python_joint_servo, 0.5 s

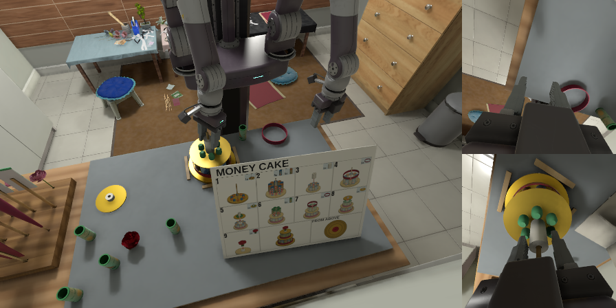R joints -9 4 39 105 -20 29 -102, 397 -175 153, 10 -15 -98, 79 61 -1, 44. L joints 9 11 36 105 0 28 0, 385 242 126, 1 0 -100, 17 -98 0, 44. Torso joints 670. Base. Camera 885 -193 725, -58 11 -81, 22 97 -3
right.servo_j([-0.149, 0.063, 0.688, 1.828, -0.346, 0.510, -1.782])
right.gripper.move(0.044)
left.servo_j([0.163, 0.194, 0.621, 1.840, 0.004, 0.480, 0.008])
left.gripper.move(0.044)
torso.move(0.670)
base.move(0.000, 0.000, 0.000)

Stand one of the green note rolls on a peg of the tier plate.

right.servo_j([-0.269, -0.041, 0.555, 1.839, -0.170, 0.758, -1.666])
left.servo_j([0.163, 0.195, 0.620, 1.839, 0.004, 0.481, 0.007])
base.move(0.000, 0.000, -0.001)
